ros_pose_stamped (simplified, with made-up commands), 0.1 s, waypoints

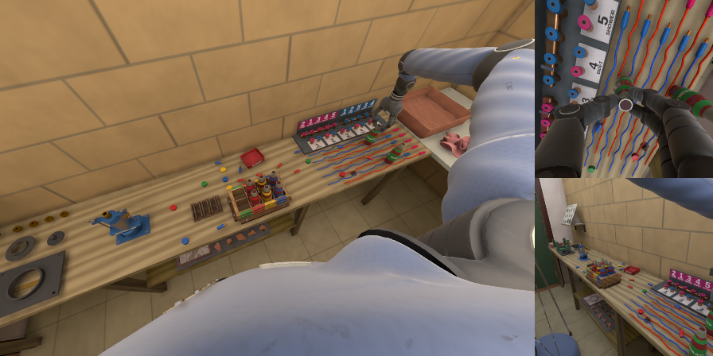R 781 -862 966, 0 0 -100, -93 -38 0, 14, tips 0 -19 176, 15 17 178, -15 19 178. Base. Head -15 57. Camera 126 -29 1726, 52 -13 -84, -26 -97 -1
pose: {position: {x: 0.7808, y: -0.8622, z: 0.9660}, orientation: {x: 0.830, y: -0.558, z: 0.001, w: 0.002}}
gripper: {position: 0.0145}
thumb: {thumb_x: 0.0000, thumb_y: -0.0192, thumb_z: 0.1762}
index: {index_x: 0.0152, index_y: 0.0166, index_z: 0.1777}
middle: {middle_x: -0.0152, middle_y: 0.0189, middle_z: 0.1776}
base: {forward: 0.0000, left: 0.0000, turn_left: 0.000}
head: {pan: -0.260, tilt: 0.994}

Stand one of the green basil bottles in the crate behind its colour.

pose: {position: {x: 0.7810, y: -0.8623, z: 0.9666}, orientation: {x: 0.832, y: -0.555, z: 0.001, w: 0.001}}
gripper: {position: 0.0002}
thumb: {thumb_x: 0.0000, thumb_y: -0.0072, thumb_z: 0.1722}
index: {index_x: 0.0152, index_y: 0.0086, index_z: 0.1747}
middle: {middle_x: -0.0152, middle_y: 0.0099, middle_z: 0.1746}
base: {forward: 0.0000, left: 0.0006, turn_left: 0.000}
head: {pan: -0.256, tilt: 0.992}
